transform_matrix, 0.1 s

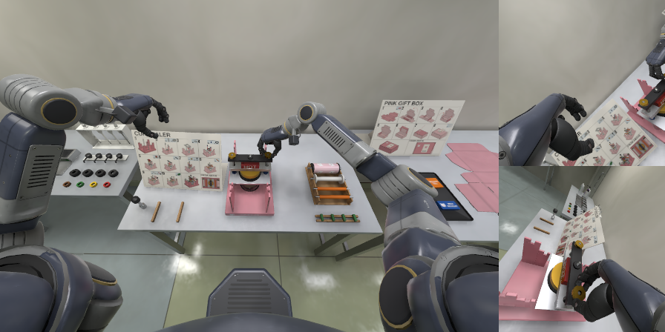R 570 -79 998, -5 1 -100, 36 93 0, 19, tips 15 30 124, 25 64 126, 5 64 124, -10 43 56, -22 42 51. L 503 270 1193, 25 -7 -97, -93 25 -26, 42, tips 16 -18 124, 24 -75 125, 6 -76 125, -10 -40 66, -21 -39 60. Base. Head 0 52. Camera 108 0 1510, 61 0 -79, 0 -100 0
right matrix: -0.933 0.358 -0.046 0.570 0.358 0.934 0.014 -0.079 0.048 -0.004 -0.999 0.998; gripper: 0.019; thumb: 0.015 0.030 0.124; index: 0.025 0.064 0.126; middle: 0.005 0.064 0.124; ring: -0.010 0.043 0.056; little: -0.022 0.042 0.051
left matrix: -0.257 -0.934 0.250 0.503 -0.966 0.247 -0.070 0.270 0.004 -0.260 -0.966 1.193; gripper: 0.042; thumb: 0.016 -0.018 0.124; index: 0.024 -0.075 0.125; middle: 0.006 -0.076 0.125; ring: -0.010 -0.040 0.066; little: -0.021 -0.039 0.060
base: 0.000 0.000 0.000
head: 0.000 0.908

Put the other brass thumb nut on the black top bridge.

right matrix: -0.724 0.689 -0.039 0.570 0.688 0.725 0.029 -0.078 0.048 -0.006 -0.999 0.997; gripper: 0.004; thumb: 0.019 0.060 0.111; index: 0.021 0.046 0.119; middle: 0.005 0.051 0.119
left matrix: -0.256 -0.934 0.249 0.503 -0.967 0.247 -0.069 0.270 0.003 -0.259 -0.966 1.193; thumb: 0.015 -0.018 0.124; middle: 0.006 -0.075 0.125
head: -0.003 0.906
